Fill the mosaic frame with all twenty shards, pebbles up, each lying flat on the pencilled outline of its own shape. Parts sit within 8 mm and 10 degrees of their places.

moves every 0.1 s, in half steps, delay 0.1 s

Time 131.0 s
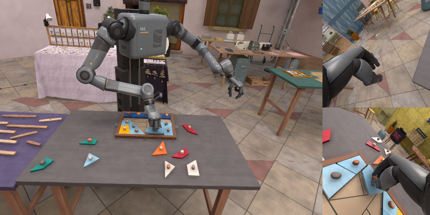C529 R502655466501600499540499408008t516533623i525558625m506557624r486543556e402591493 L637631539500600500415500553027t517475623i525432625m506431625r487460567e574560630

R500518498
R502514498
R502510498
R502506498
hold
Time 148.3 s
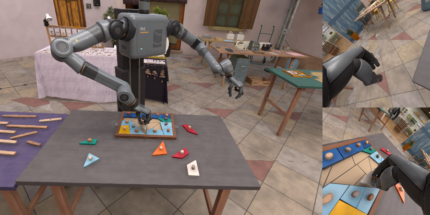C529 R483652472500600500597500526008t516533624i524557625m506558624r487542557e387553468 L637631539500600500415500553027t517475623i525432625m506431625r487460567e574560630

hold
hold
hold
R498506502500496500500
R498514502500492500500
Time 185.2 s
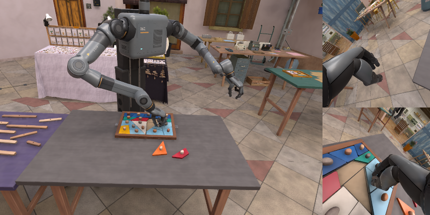C529 R506658480500600500597499526008t516534623i525559625m506559625r487542557e403571466 L637631539500600500415500553027t517475623i525432625m506431625r487460567e574560630

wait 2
Rt502508498i500495499m500497499
R498502500t500499500i500499500m500499500
Ri500501500m500501500
Rt500499500i500502500m500502500
Rt500499500i500503500m500503500
R500498498t500498500i500503500m500503500
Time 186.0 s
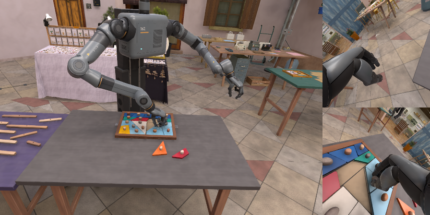C529 R506658480501600500597499526012t516531624i525560625m506561625r487542557e403571466 L637631539500600500415500553027t517475623i525432625m506431625r487460567e574560630

R499470496500502500500t500492500i501511500m500508500r500499504
R502442486500510500500t500494500i501509499r500498506
R503442451500536502500i501505499m500504500r500498506
R506460414500560502500r500500505
R510482394500572500500i500499500r500500504
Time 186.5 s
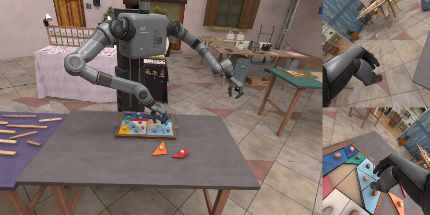C529 R507648470500600500600500502027t516525624i526569624m506568625r487540564e399569468 L637631539500600500415500553027t517475623i525432625m506431625r487460567e574560630

R510498384498576500500
R510504382498578500500
R510506384498576500500r500500501
R510510394498570500500
R508516408498562500500
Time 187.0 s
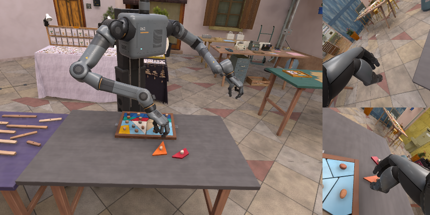C529 R510648440500600501579500439027t516525624i525569625m506568625r487540567e404583477 L637631539500600500415500553027t517475623i525432625m506431625r487460567e574560630

R506526439498542500500
R504534469498522500500
R503524490498508500500
hold
hold
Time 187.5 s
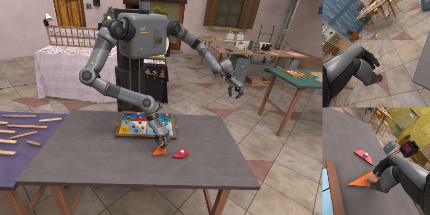C529 R511653431500600500565500424027t516525624i525569625m506568625r487540567e411589480 L637631539500600500415500553027t517475623i525432625m506431625r487460567e574560630

hold
R502522500t501506500i500495500m500494500
R506540497498502500500
R504538497t500506500i500495500m500494500
R502526500t500505500i500495500m500494500
R500514500t500505500i500495500m500494500
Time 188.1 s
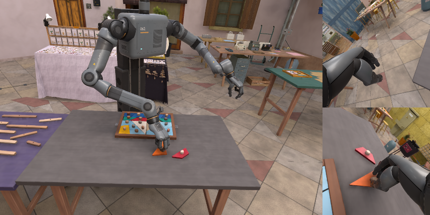C529 R512660431500600499564500423015t517531624i525563625m506562625r487540567e414591482 L637631539500600500415500553027t517475623i525432625m506431625r487460567e574560630

R498510502t500505500i500495500m500497500
Rt500506500i500499500m500500499
Rt501505498i500498499m500496498
R498510500500500500500t502511496i500495498m500492497r500500498
Rt502516494i499492497m500489496r500500497
Rt502516494i499491497r500500497
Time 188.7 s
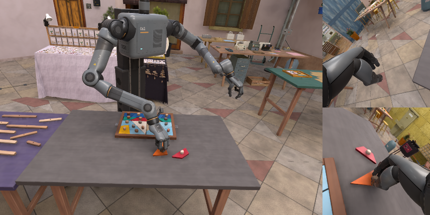C529 R512660431500600499564499424008t516534624i525559624m506559625r487540565e414591482 L637631539500600500415500553027t517475623i525432625m506431625r487460567e574560630

Ri499492498r500500497
Rr500500497
Rr500500497
R496504501e497496494
R498482500t503516495r500500497
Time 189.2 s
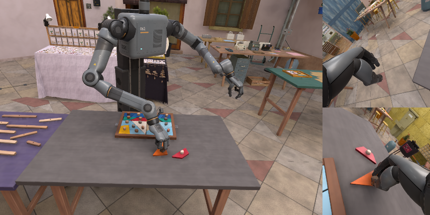C529 R512660431501600499564499424008t516534623i525558625m506558625r487540561e414591482 L637631539500600500415500553027t517475623i525432625m506431625r487460567e574560630

R498456502502498500500
R498432512502480500500
R493428525500460500500t501516495r500501498
R491454538500442500500
R488482544502432500500
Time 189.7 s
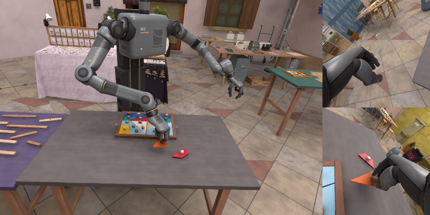C529 R510647437500600499585499448007t517534623i525559625m506558625r487541557e405581475 L637630539500600500415500553027t517475623i525432625m506431625r487460567e574560630

R488498546502428500500r500502499
R490500546502426500500
R488500548502428500500
R486498546502428500500
R486498546502428500500
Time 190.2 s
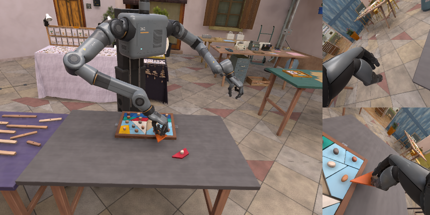C529 R507647449500600499599500511007t517534623i525559625m506558625r486543556e403561460 L637631539500600500415500553027t517475623i525432625m506431625r487460567e574560630

R486500544502428500500
R488500546502426500500
R488498546502426500500
R488496546502428500500
R488498546502426500500
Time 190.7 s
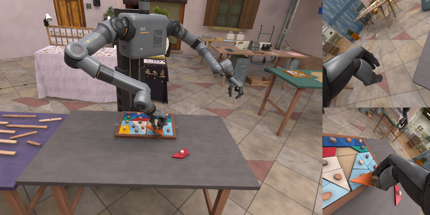C529 R503647461501600500572500570007t517534623i525559625m506558625r486543556e411553452 L637631539500600500415500553027t517475623i525432625m506431625r487460567e574560630

R488498546502426500500
R488498546502428500500
R488498546500428500500
R490498544500428500500t500516495i499492497e547510490
R488500546500428502500e551510491
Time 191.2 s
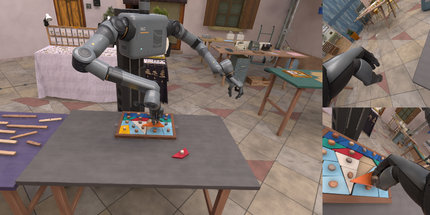C529 R500646472501600500519500598007t517534623i525559625m506558625r486543556e421557449 L637631539500600500415500553027t517475623i525432625m506431625r487460567e574560630

R488500544500430502500e550512493
R488500544500430502500e548514495
R490500542500434500500e548514497
R491508538500442500500e545514502
R492520529500454500500e539518505
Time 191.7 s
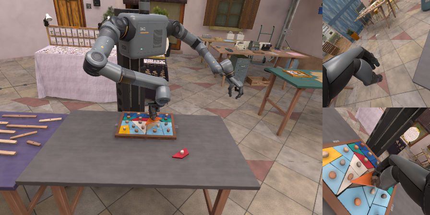C529 R497647483500600500459500591007t516534624i525559625m506558625r486543556e433560449 L637631539500600500415500553027t517475623i525432625m506431625r487460567e574560630

R496526517500474500500
R499526508
R498516500
R498506500
hold
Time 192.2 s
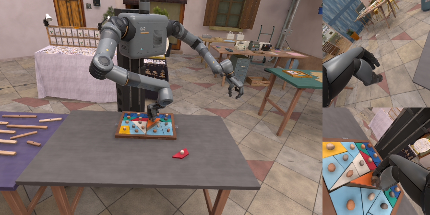C529 R497653486500600500449500586007t516534624i525559625m506558625r486543556e437563450 L637631539500600500415500553027t517475623i525432625m506431625r487460567e574560630

hold
R498506498500494500500
R496512499498488500500
R496518499
R498522498
R499520496
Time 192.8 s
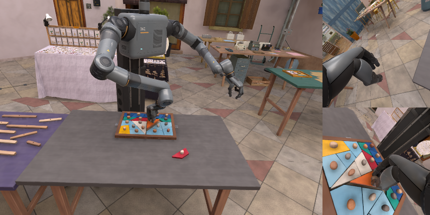C529 R496656485500600499444501583007t516534624i525559625m506558625r486543556e438565451 L637631539500600500415500553027t517475623i525432625m506431625r487460567e574560630

R499514494
R499510492
R497506496
hold
hold
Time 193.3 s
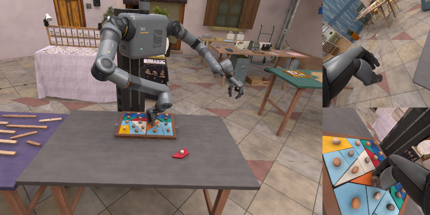C529 R496659484500600499444501583007t516534624i525559625m506558625r486543556e438566451 L637631539500600500415500553027t517475623i525432625m506431625r487460567e574560630

hold
R500502498t500508498i500496499m500496499
R500504498t501500500i500499500m500499500
Rt500499500i500501500m500501500
R500504500t500499500i500502500m500502500
Rt500498500i500502500m500503500
R500498500t500497500i500503500m500503500
R500470498502502502500t500491500i501509500m500510500r500499504
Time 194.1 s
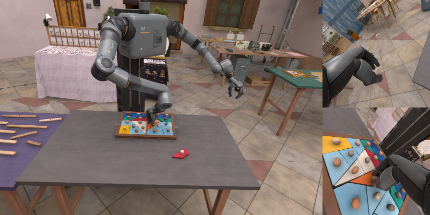C529 R496659484500600499444501583013t517531624i525561625m506561625r486543556e438566451 L637631539500600500415500553027t517475623i525432625m506431625r487460567e574560630

R503442494502512500500r500497506
R515440478500536500500t500496500i500505500m500505500r500497507
R525458462500560502500i500501500r500499506
R532480453500570502500r500500504e469482496
R535494449500574500500e471486498
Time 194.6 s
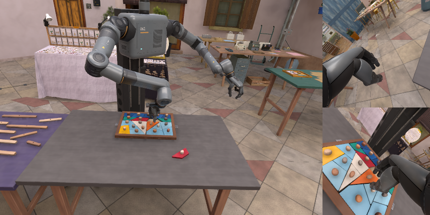C529 R500647477499600500480500598027t517525624i526569625m506569625r487540565e431560449 L637630539500600500415500553027t517475623i525432625m506431625r487460567e574560630

R535502449500574500500r500500501
R535502449500576500500r500500501
R536502451500576500500
R534502451500574500500
R533502449498574500500
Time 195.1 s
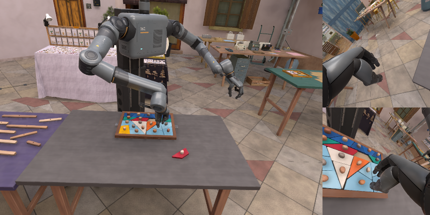C529 R511647462499600501554500584027t517525624i526569625m506569625r487540567e424559450 L637631539500600500415500553027t517475623i525432625m506431625r487460567e574560630

R535504449498576500500e480492503
R536504453498574498500
R536502451496574499500
R536502451498576500500
R536502451498574500500
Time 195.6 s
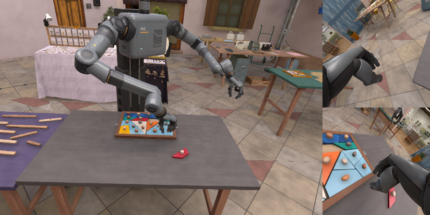C529 R520647449499600501593501537027t517525624i526569625m506569625r487540567e420559451 L637631539500600500415500553027t517475623i525432625m506431625r487460567e574560630

R536502451498576498500
R538502452496576499500
R536502451496576499500
R536502451496576499500
R535502449498576500500
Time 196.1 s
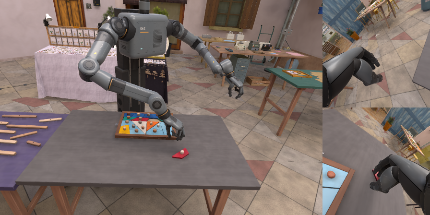C529 R529648436500600501595500469027t517525624i526569625m506569625r487540567e421574460 L637631539500600500415500553027t517475623i525432625m506431625r487460567e574560630

R536504451498574500500
R532506455496568501500
R527512462496560501500
R519524475496540501500
R511532488498520500500
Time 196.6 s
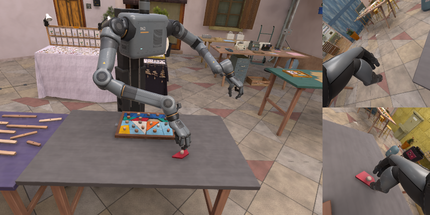C529 R537652425500600501563500422027t517525624i526569625m506569625r487540567e435587469 L637631539500600500415500553027t517475623i525432625m506431625r487460567e574560630

R504524497498508502500
hold
R500500500498500500500
hold
R500504502t500504500i500497500m500496500
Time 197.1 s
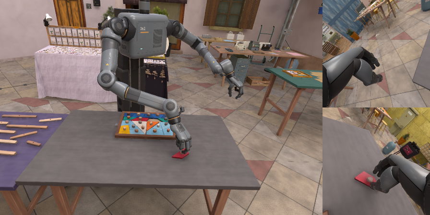C529 R537653425500600500561500421027t517525624i526569625m506569625r487540567e437588471 L637631539500600500415500553027t517475623i525432625m506431625r487460567e574560630

R506520501500498500500t500506500i499494500m500494500
R510534503500496500500m500494500
R508532503t500505500i499494500m500494500
R502526500t500505500i499494500m500494500
R500514500t500505500i499494500m500494500
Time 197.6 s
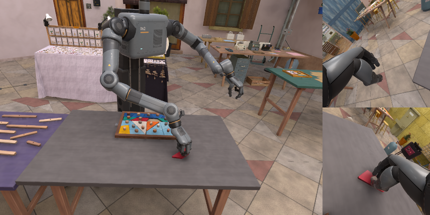C529 R539660425500600500563500422012t517532624i525560625m506560625r487540567e440589472 L637631539500600500415500553027t517475623i525432625m506431625r487460567e574560630

Rt500501499i500498499m500498499
R498508500t501508497i500497498m500497498r500500499
Rt502514496i500494498m500495497r500500497
Rt502518495i499492498m500493497
Rr500500497
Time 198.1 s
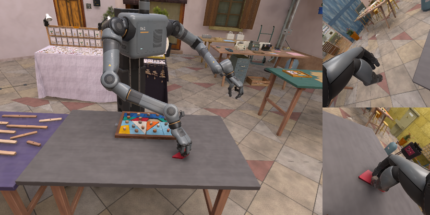C529 R539660425500600500563499422009t517533624i525559625m506558625r487540564e440589472 L637631539500600500415500553027t517475623i525432625m506431625r487460567e574560630

Rr500500497
Rr500500497
Rr500500497
hold
R498504500r500501497
R498482500
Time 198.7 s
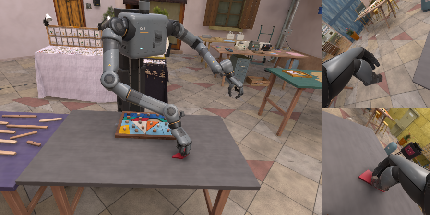C529 R539660425500600500563500422009t517533624i525559625m506558625r487540559e440589472 L637631539500600500415500553027t517475623i525432625m506431625r487460567e574560630

R497456505500498500500e479490483
R489434520500482500500i499492497r500501499
R477430541500462500500
R468452559500444500500
R463482570502432500500
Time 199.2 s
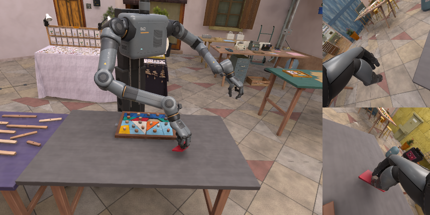C529 R536647431501600499576499435009t517533624i525559625m506558625r487542557e427584467 L637631539500600500415500553027t517475623i525432625m506431625r487460567e574560630

R462500574502428502500
R464500574502428500500e454438462
R462498574502428500500e466430456
R460498574502428500500e480428456
R462500576502428500500e494428456
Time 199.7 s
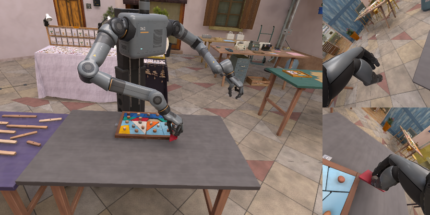C529 R525647451500600499600500495009t517533624i525559625m506558625r487542557e416568457 L637631539500600500415500553027t517475623i525432625m506431625r487460567e574560630

R462500574502428500500e506432459
R462500574502428500500
R462498574502428500500
R462498574502428502500
R460498574502426502500
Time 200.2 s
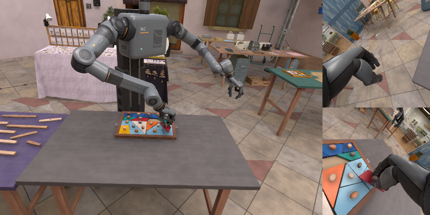C529 R514647472500600499579500561009t517533624i525559625m506558625r487542557e419555449 L637631539500600500415500553027t517475623i525432625m506431625r487460567e574560630

R460498576502426500500
R462498576502428500500
R463498572502430502500
R463500570502432502500
R470510559500442500500
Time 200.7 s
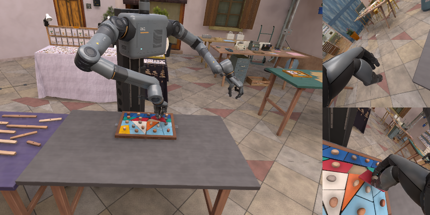C529 R504647491500600500526500597009t517533624i525559625m506558625r487542557e426555448 L637631539500600500415500553027t517475623i525432625m506431625r487460567e574560630

R476518548500454500500
R486526528500472502500
R493526511
R498518502500498500500
hold
